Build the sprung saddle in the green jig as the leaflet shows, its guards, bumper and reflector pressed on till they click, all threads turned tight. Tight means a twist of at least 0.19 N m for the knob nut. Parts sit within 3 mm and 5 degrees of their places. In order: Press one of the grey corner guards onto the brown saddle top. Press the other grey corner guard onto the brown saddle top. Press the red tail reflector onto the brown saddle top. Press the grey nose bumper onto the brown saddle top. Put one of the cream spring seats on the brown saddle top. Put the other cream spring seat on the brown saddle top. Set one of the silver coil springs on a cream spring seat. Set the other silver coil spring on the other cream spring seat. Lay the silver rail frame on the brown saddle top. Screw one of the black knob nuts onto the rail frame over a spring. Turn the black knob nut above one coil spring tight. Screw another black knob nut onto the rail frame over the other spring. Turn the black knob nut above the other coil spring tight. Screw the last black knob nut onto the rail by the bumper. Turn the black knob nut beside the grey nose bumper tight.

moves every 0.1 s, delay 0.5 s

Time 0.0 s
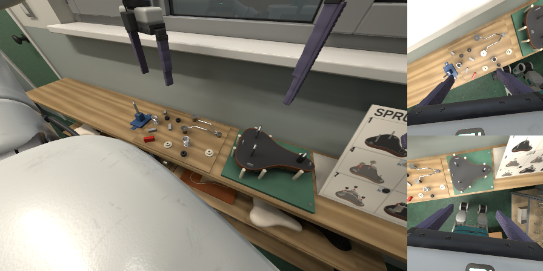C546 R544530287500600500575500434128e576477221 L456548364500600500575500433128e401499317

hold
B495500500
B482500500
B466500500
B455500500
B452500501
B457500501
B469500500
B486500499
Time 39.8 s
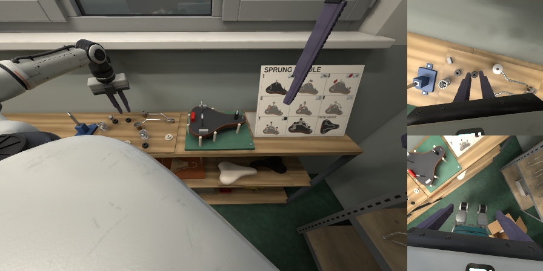C546 R544530287500600500575500433128e576477221 L394600386492598516591500542024e379532302

hold
hold
hold
hold
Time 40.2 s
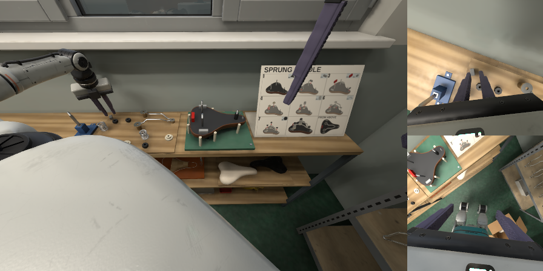C546 R544530287500600500575500433128e576477221 L375606389489598519587500550024e379532302

L501504501500498499500
L502509500500496499500
L502511500
L501510500
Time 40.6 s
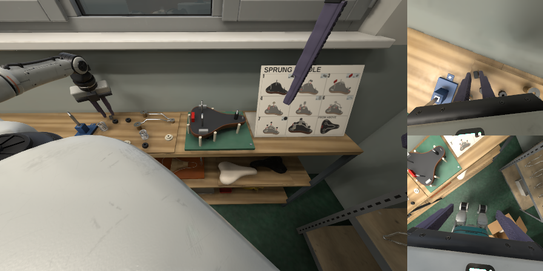C546 R544530287500600500575500433128e576477221 L374607389488597520586501550024e379532301

hold
L500501500
hold
L500500500500500500476
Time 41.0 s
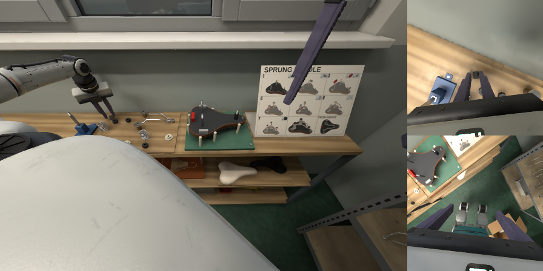C546 R544530287500600500575500433128e576477221 L375610389488597519585500553024e379532302

hold
hold
hold
hold
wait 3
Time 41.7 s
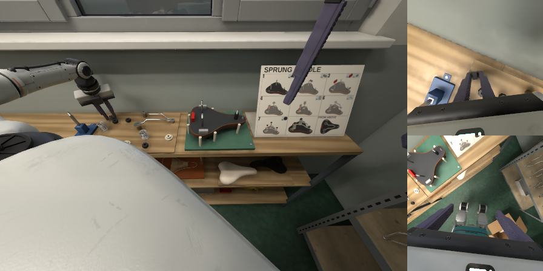C546 R544530287500600500575500433128e576477221 L375611389488597519585500553024e379532302

L502491500500501500500e498504498
L507482499500502500500
L524477497500503500500
L542475495499505500500
L552478495499505500500
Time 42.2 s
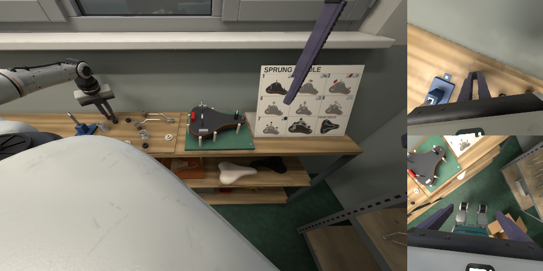C546 R544530287500600500575500433128e576477221 L375611389488597519585500553013e379532302

L558484494500505499500
L560487494500505499500
L560487494499505500500
L560486494499505500500
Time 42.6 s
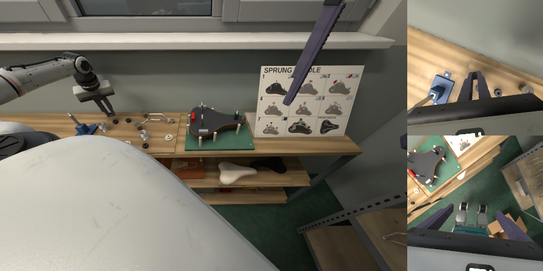C546 R544530287500600500575500433128e576477221 L383603388489597520587500550013e378533301

L559486494500505499500
L559487494500506499500
L560487494499506500500
L560486494499505500500
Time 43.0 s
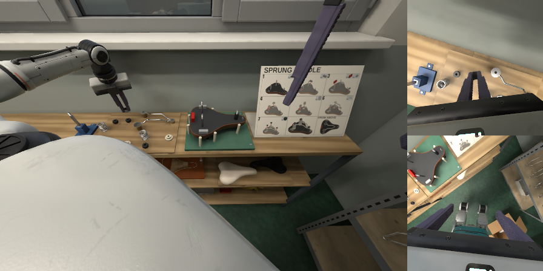C546 R544530287500600500575500433128e576477221 L408596386490597521590500543013e381532306

L559486494500505499500
L559486493500505499500
L559487493500505500500
Re499500500 L559487494500505500500e541496527
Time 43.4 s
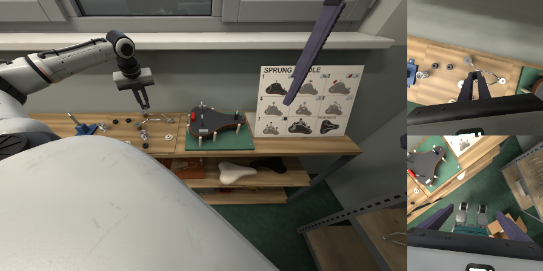C546 R544530287500600500575500433128e576477221 L438589383492597521594500535013e389533317

L560486495500505499500e543494524
L559485494500505499500e546494521
L559487494500506500500e549494518
L559487494501506500500e550492514
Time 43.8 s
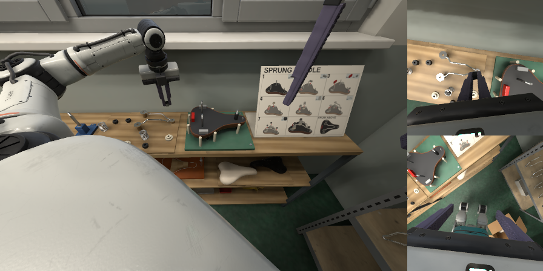C546 R544530287500600500575500433128e576477221 L461583380494597522596500528013e405534331

L559487494501505499500
L560486494501505499500
L560486494500505499500
L560486494500505499500
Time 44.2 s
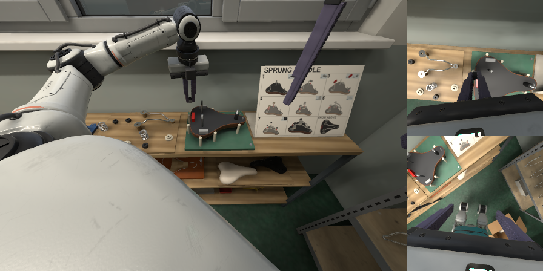C546 R544530287500600500575500433128e576477221 L488577377495598521598500521013e426531340

L557490494501506499500
L548508495501506500500
L537528497501505500500e528506494
L520545500501503499500
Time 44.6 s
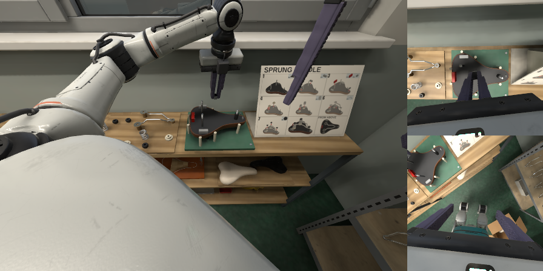C546 R544530287500600500575500433128e576477221 L518570374497598522599500512013e450527343

L505552500
L499544501
L499527501
L500512500
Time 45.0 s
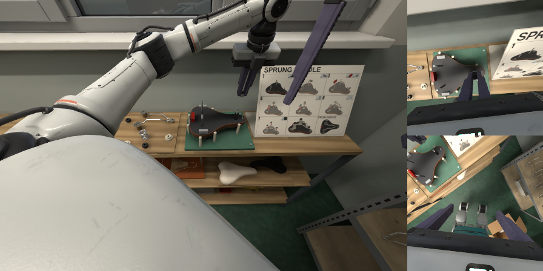C546 R544530287500600500575500434128e576477221 L538571372498598522600501505013e470526340

L499504500
hold
hold
hold
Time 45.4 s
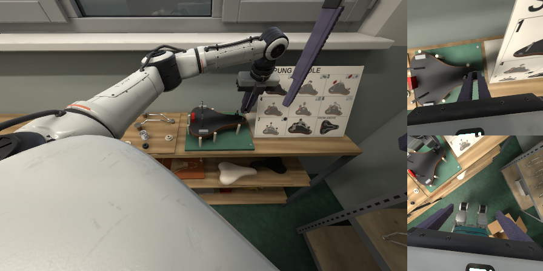C546 R544531287500600500575500433128e576477221 L541592372500597523600500503013e469536341

hold
hold
L500503498500501500500
L499506497
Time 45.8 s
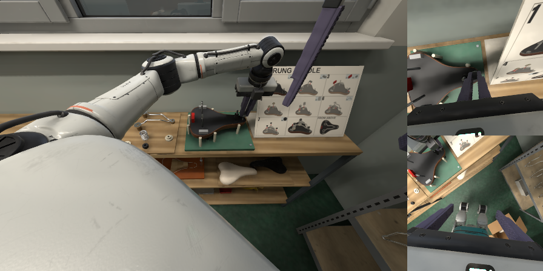C546 R544531287500600500575500433128e576477221 L541593372500597522600500503013e468536341

L499508498
L500509499
L500510499
L500510500
L500511500
L500514500
L500514500
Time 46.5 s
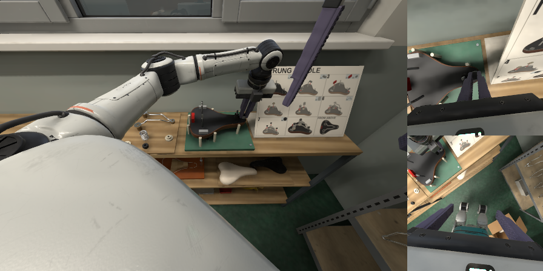C546 R544531287500600500575500433128e576477221 L541596371500597523600500502013e468538341

L500513500
L500509500
L500505500
L500500500
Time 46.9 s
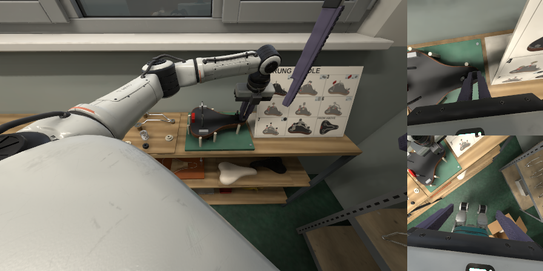C546 R544531288500600500575500434128e576477221 L541597371500597523600499502013e468539341

L500496500
L500495500
hold
hold
hold
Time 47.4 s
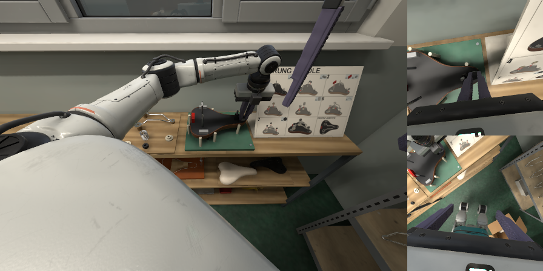C546 R544531287500600500575500433128e576477221 L541597371500597523600500502013e468539341

L500501500
L500502500500500501510
L500502499500500501505
hold
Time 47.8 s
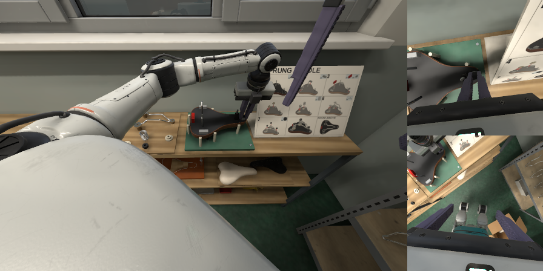C546 R544530287500600500575500433128e576477221 L541596371501597523600499502013e467539341

hold
L499500500
hold
hold
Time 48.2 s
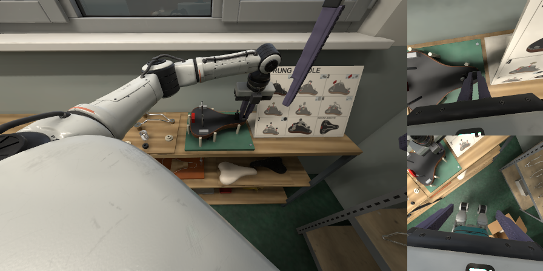C546 R544530287500600500575500433128e576477221 L541597371500597523600499502013e467539341

hold
hold
hold
Re500501500 L500491500e500492500
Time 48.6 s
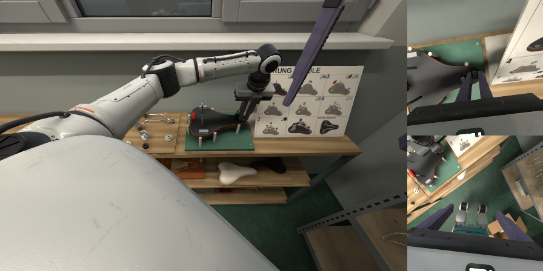C546 R544531287500600500575500433128e576477221 L541597371500597523600500502018e468539341

L500479500
L499462500499500500500
L495452499499500500503
L477460495497501500500
L456477492496501500504
L444492491495500500500e446498507
L440501489495499501504e442502503
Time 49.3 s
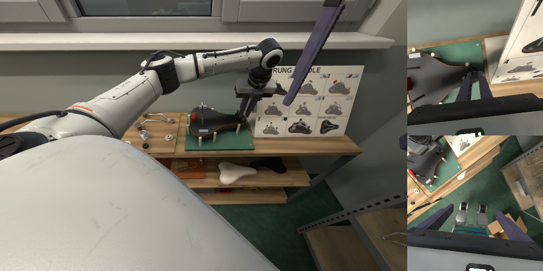C546 R544530287500600500575500433128e576477221 L541590371500597522600500502018e468534341

L440504488495500501500
L439505488495500501500
L438505488495500501500
L439505488495500500503
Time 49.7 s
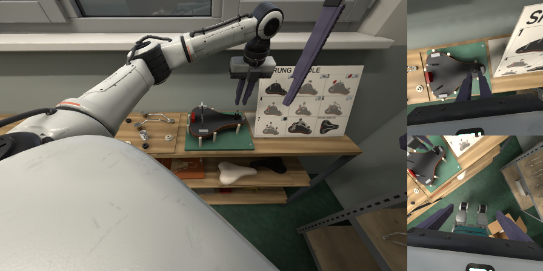C546 R544530287500600500575500433128e576477221 L527575368501598518600499501022e453529343

L440506488495500501500
L440506488495500501500
L440507488495500501500
L442511489495500501503
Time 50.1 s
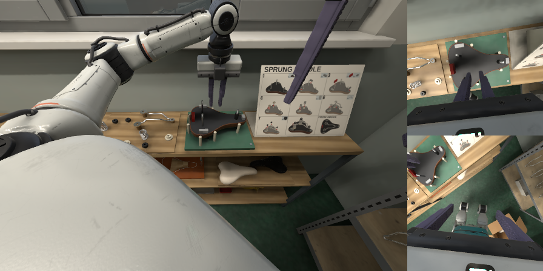C546 R544529287500600500575500433128e576477221 L497576363501599512600499502023e427532341

L455526491495500501500
L471542494496500500500
L486552497
L495554499499500501500
